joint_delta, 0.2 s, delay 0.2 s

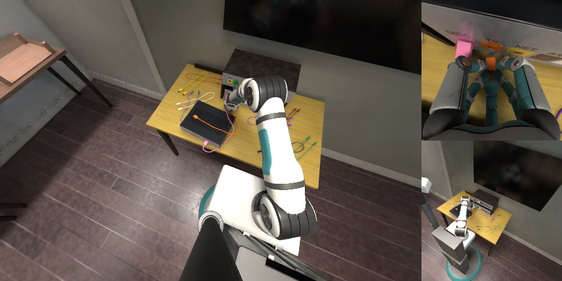R joints -30 63 83 109 -11 51, 701 325 776, 52 10 -85, -57 -70 -43, 21, tips 0 -26 147, 25 -8 147, 7 4 147, 12 -17 93, -8 -5 148. Torso joints 714. Base. Camera -1 211 1637, 39 16 -91, 37 -93 0

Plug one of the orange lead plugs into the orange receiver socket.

R501506494497500503499t500500500i500500500m496505499r500500501l507512495 B500500500
